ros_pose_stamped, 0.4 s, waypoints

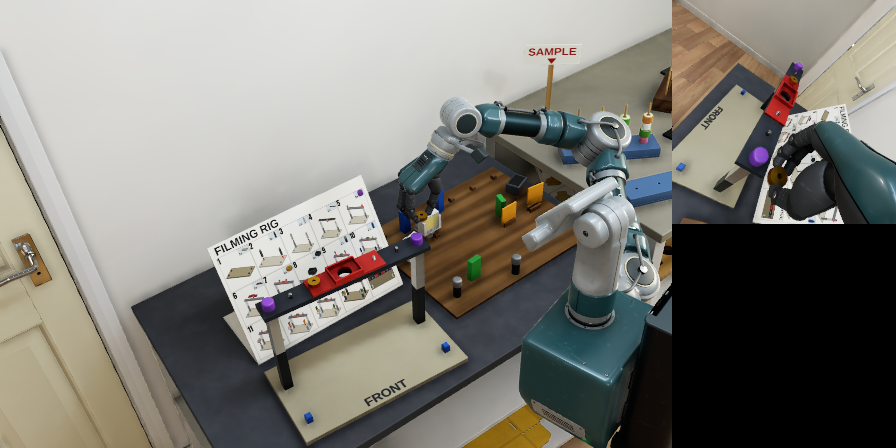R 485 -98 1080, 1 1 -100, 39 92 1, 17, tips 15 31 124, 24 63 125, 6 62 125, -10 42 56, -22 42 51. Base. Camera -286 852 2085, 57 -52 -64, -73 -67 -11
pose: {position: {x: 0.4852, y: -0.0975, z: 1.0801}, orientation: {x: 0.197, y: 0.980, z: 0.006, w: 0.002}}
gripper: {position: 0.0169}
thumb: {thumb_x: 0.0151, thumb_y: 0.0305, thumb_z: 0.1240}
index: {index_x: 0.0244, index_y: 0.0632, index_z: 0.1252}
middle: {middle_x: 0.0064, middle_y: 0.0616, middle_z: 0.1246}
ring: {ring_x: -0.0100, ring_y: 0.0420, ring_z: 0.0561}
little: {little_x: -0.0217, little_y: 0.0418, little_z: 0.0509}
base: {forward: 0.0000, left: 0.0000, turn_left: 0.000}

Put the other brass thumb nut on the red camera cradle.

pose: {position: {x: 0.5066, y: 0.0025, z: 1.0886}, orientation: {x: 0.178, y: 0.984, z: 0.008, w: 0.006}}
gripper: {position: 0.0019}
thumb: {thumb_x: 0.0168, thumb_y: 0.0459, thumb_z: 0.1192}
index: {index_x: 0.0228, index_y: 0.0538, index_z: 0.1223}
middle: {middle_x: 0.0060, middle_y: 0.0542, middle_z: 0.1217}
ring: {ring_x: -0.0105, ring_y: 0.0415, ring_z: 0.0568}
little: {little_x: -0.0213, little_y: 0.0418, little_z: 0.0509}
